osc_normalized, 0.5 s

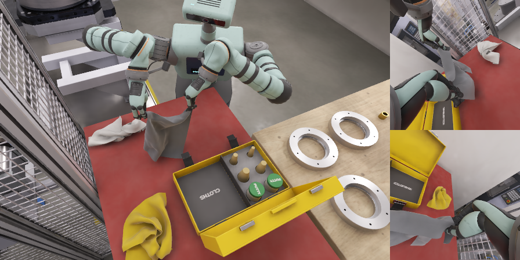R 586 -201 236, 0 1 -100, 99 -10 0, 0, tips 13 31 105, 18 40 105, 4 40 106. L 494 -50 195, 0 0 -100, -72 69 0, 0, tips 10 -48 102, 18 -40 105, 4 -33 102. Base. Camera 1039 -32 792, -59 0 -81, -5 100 3

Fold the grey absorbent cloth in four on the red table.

[-0.218, 0.098, 0.154, -0.001, 0.001, -0.025, 1.00, 0.000, 0.000, 0.000, 0.000, 0.000, 0.000, 0.000, 0.000, 0.000, -0.196, 0.216, 0.304, -0.002, -0.001, -0.053, 1.00, 0.000, 0.000, 0.000, 0.000, 0.000, 0.000, 0.000, 0.000, 0.000, 0.000, 0.000, 0.000]
